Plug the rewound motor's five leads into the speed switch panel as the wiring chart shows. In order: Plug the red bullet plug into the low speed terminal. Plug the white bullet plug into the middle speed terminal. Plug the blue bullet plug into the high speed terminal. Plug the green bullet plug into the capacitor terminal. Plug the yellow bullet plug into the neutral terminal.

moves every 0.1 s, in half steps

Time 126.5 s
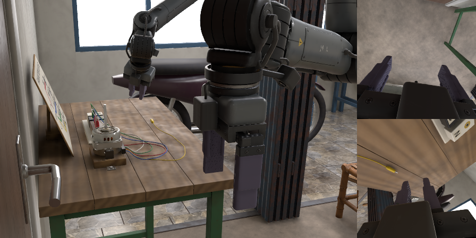C519 R464599600486583553405474516027e524502619 L516568375500600500471500596094e576534438

R551530518547462473500
R547536517547464473500
R542542515545466475500
R536546509539472479500
R524544507526480485500
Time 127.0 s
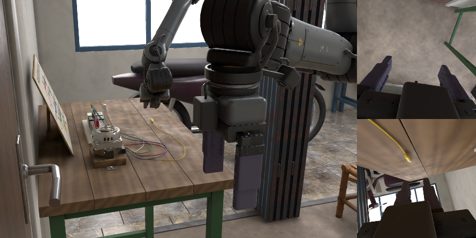C519 R474610605481560578402496479027e508507612 L516568374500600500471500596094e576534438

R512534502514488490500
R506516502
hold
R502502500
hold
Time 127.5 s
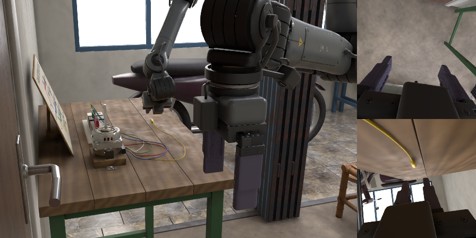C519 R475613605480557580403500475027e504510608 L516568375500600500471500596094e576534438

R500506498500500500492
R500520498
R500530498
R500532500
R500530500
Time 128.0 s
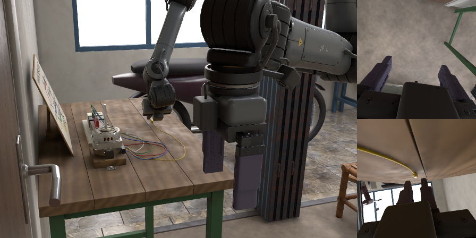C519 R475619605480557580403500475019e502512604 L515568375500600500471500596094e576534438

R500524500
R500514500
R500506500
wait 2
R500500500500500500481
hold
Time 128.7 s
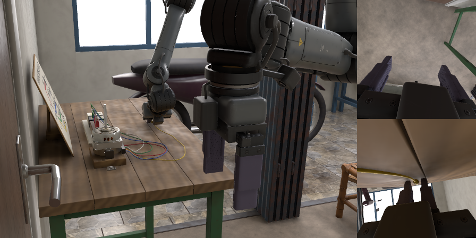C519 R475622605480557580403500475019e501514602 L516568375500600500471500596094e576534438

hold
hold
hold
hold
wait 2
R498484500496504500500
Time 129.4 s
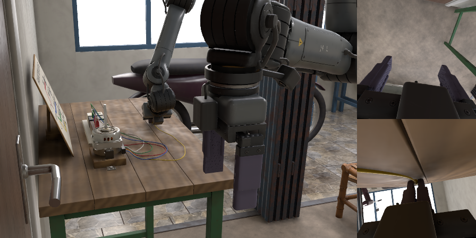C519 R475622605480557580403500475008e501514602 L516568375500600500471500596094e576534438

R492464498492508504500
R482450499480516511500
R468444495467526519500
R456444495459532523500
R448450494455534525500e541462543
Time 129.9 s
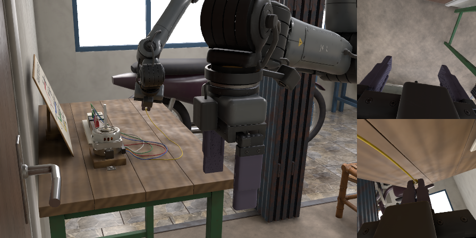C519 R469609603486573567401484496008e510505615 L515568375500600500471500596094e576534438

R442454496455536527500
R440460496455536527500
R442468494453536527500
R442472494453536527500
R442478496453536527500
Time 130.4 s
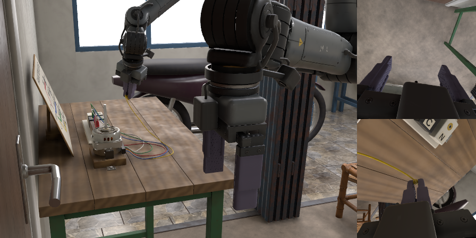C519 R453599602483592535414469540008e517495623 L516568375500600500471500596094e576534438

R442482494453536527500
R444488494453536527500
R444492496453536527500
R446498496453536527500
R446504496453536527500
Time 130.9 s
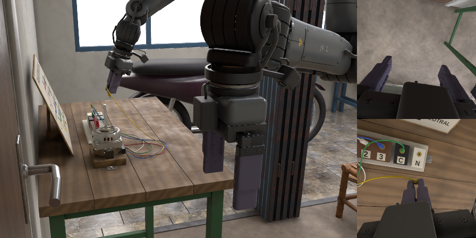C519 R438596601466594501442478579008e524493625 L516568375500600500471500596094e576534438

R446514494453536527500
R448522494457534525500
R456532495467526519500
R468538495482514511500
R480534495492506506500
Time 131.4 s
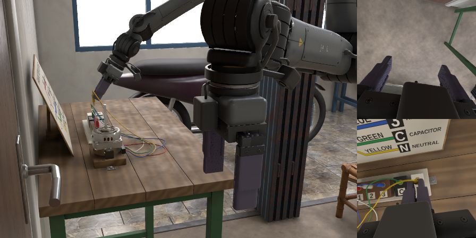C519 R425602600446583482468499595008e527506616 L516568374500600500471500596094e576534438

R492526496
R498514500
hold
hold
hold
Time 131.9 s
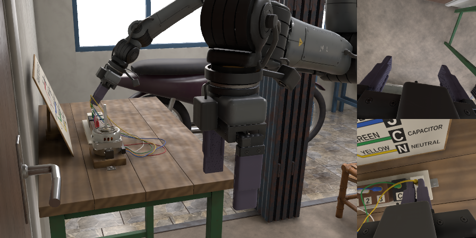C519 R424606599446582482469500595008e525508614 L516568375500600500471500596094e576534438

R500508498
R500514498
R500514498
R500512500
R500512502
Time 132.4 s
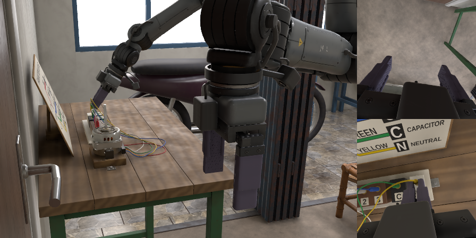C519 R424609599446582482469500595008e524510612 L516568375500600500471500596094e576534438

R500510500
R500506498
hold
hold
R502510500
R502516500500500500510
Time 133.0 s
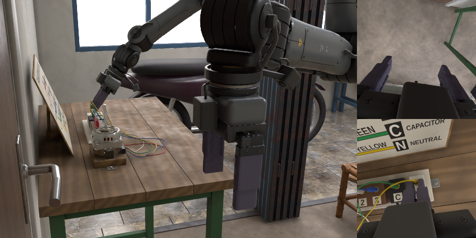C519 R424611599445582482468500595008e524510611 L515568375500600500471500596094e576534438

R502512500500500498508
hold
hold
R502506498
hold
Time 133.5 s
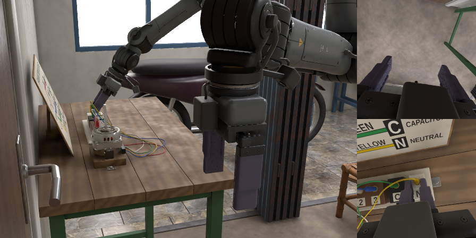C519 R424612599446582482468500595016e523511611 L516568374500600500471500596094e576534438

R500496500
R496474500
R490456500
R492468500
hold
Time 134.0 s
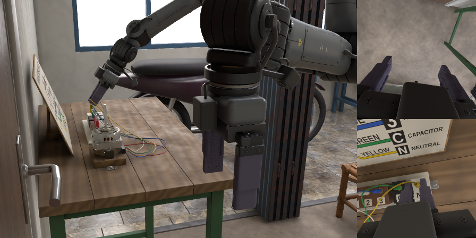C519 R423606599446582482468500595016e524508613 L515568375500600500471500596094e576534438

R500500498
R500500500500500502484
hold
R500500498
hold
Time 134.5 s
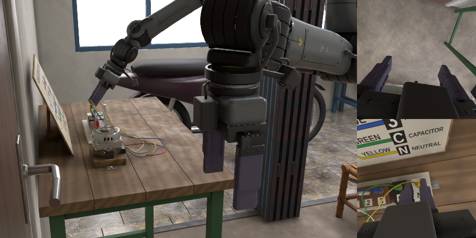C519 R423606599446582482468500595011e525509613 L516568375500600500471500596094e576534438

hold
hold
R500502502
R500508502
R502518500
